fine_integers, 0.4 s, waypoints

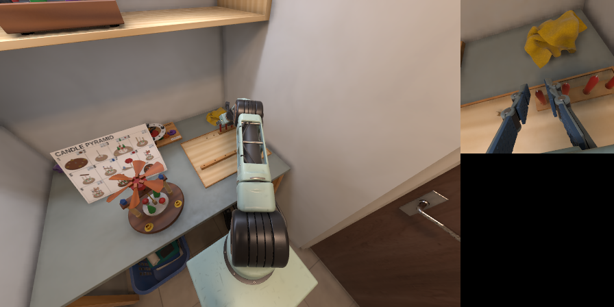R 793 -331 109, 71 1 -71, 0 -100 -1, 30. Base. Camera -13 93 788, 57 -35 -74, -53 -85 0
79258,-33075,10921,-28931,121,-12011,3028,0,0,0

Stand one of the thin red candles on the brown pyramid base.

79300,-33037,8130,-28882,52,-11985,2428,0,-1,0
